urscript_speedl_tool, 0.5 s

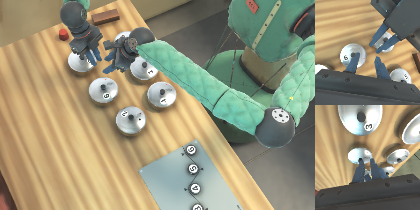R -140 1339 853, 31 92 -25, 61 1 79, 17. L -97 1332 830, -57 82 5, 7 -1 100, 42. Camera 1470, 6 89 45, 100 -6 0

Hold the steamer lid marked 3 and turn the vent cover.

speedl(in_tool([0.193, 0.065, -0.050, 0.21, 0.06, 0.46]), a=5) # right
rq_move(216) # right
speedl(in_tool([0.094, 0.109, 0.112, -0.16, 0.15, 0.25]), a=5) # left
rq_move(158) # left
